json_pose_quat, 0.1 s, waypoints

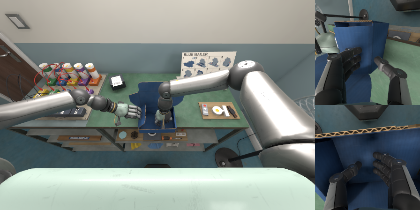R 453 -35 21, 3 1 -100, -1 100 1, 26, tips 0 -23 145, 23 21 147, 0 21 146, -23 21 146. L 455 132 100, 9 -69 -71, 6 72 -69, 32, tips 0 26 145, 23 -22 145, 0 -23 146, -23 -25 146. Base. Head 0 54. Camera 124 3 681, 58 0 -81, 0 -100 0
{"right": {"position": [0.453, -0.035, 0.021], "rotation": [0.013, -0.004, 1.000, 0.005], "gripper": 0.026, "thumb": [0.000, -0.023, 0.145], "index": [0.023, 0.021, 0.147], "middle": [0.000, 0.021, 0.146], "ring": [-0.023, 0.021, 0.146]}, "left": {"position": [0.455, 0.132, 0.100], "rotation": [0.051, 0.009, 0.926, -0.375], "gripper": 0.032, "thumb": [0.000, 0.026, 0.145], "index": [0.023, -0.022, 0.145], "middle": [0.000, -0.023, 0.146], "ring": [-0.023, -0.025, 0.146]}, "base": [0.000, 0.000, 0.000], "head": [-0.001, 0.949]}

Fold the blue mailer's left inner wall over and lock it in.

{"right": {"position": [0.452, -0.038, 0.011], "rotation": [0.019, -0.003, 1.000, -0.002], "gripper": 0.028, "thumb": [0.000, -0.025, 0.146], "index": [0.023, 0.030, 0.150], "middle": [0.000, 0.020, 0.147], "ring": [-0.023, 0.020, 0.147]}, "left": {"position": [0.456, 0.120, 0.091], "rotation": [0.053, 0.006, 0.954, -0.295], "thumb": [0.000, 0.025, 0.145], "index": [0.023, -0.023, 0.146], "ring": [-0.023, -0.024, 0.146]}, "base": [0.000, -0.001, 0.000], "head": [-0.005, 0.945]}
